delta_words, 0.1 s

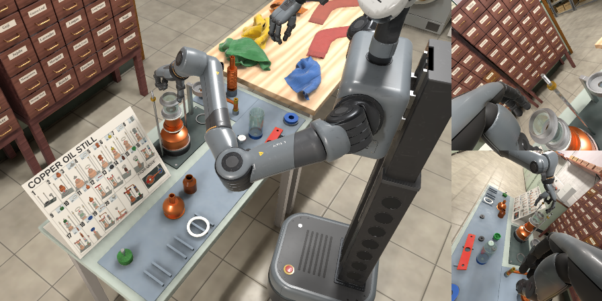R 200 837 1293, 0 100 0, -87 0 -49, 9, tips 17 34 123, 25 60 124, 6 59 125, -13 40 67. L -182 885 1058, -10 99 2, 70 9 -71, 66, tips 17 -5 124, 27 -88 125, 6 -87 125, -13 -40 66. Base. Camera 1956, 0 74 67, 100 0 0

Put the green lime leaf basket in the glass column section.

R right 1 near 1 tipaway 0 close 1t500499500i500501500m500500500r500500499 L right 23 up 10 near 42 ccw 1 close 18t500490500i499511500m500511500r500500500 B500500500
